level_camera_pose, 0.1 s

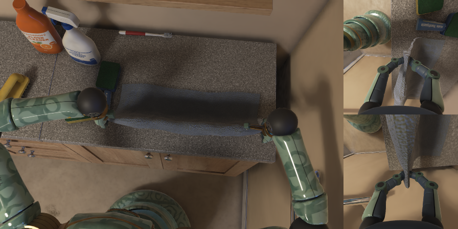R 243 899 211, 1 100 8, 9 -8 99, 0, tips 0 4 94, 0 14 95. L -187 900 247, 0 100 0, 8 0 100, 0, tips 0 15 95, 0 4 95. Camera 1062, -1 96 29, 100 1 0
R561725303501600508509492599000t500500500i500500500 L453725312500600500508500600000t500500500i500500500

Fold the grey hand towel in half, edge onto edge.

R559712301501600510509490599000t500524474i500462465 L451712310500600500508500600000t500470478i500532453
